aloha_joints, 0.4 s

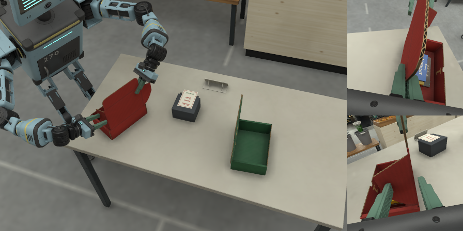R joints 92 37 -63 71 -47 65 -76, 608 -108 169, 0 94 -34, 100 1 1, 46. L joints 119 34 -93 69 -45 64 -64, 624 104 206, 0 -74 -67, -100 -1 1, 3. Torso joints 405. Base. Camera 1629 -488 1445, -48 39 -78, 69 72 -7
[2.082, 0.589, -1.626, 1.208, -0.788, 1.116, -1.120, 0.02, 1.608, 0.638, -1.105, 1.240, -0.815, 1.129, -1.322, 0.42, 0.405, 0.000, 0.000, 0.000]

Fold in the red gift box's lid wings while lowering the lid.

[2.085, 0.592, -1.627, 1.219, -0.791, 1.105, -1.111, 0.00, 1.637, 0.544, -1.131, 1.183, -0.838, 1.092, -1.302, 0.06, 0.405, 0.000, 0.000, 0.000]
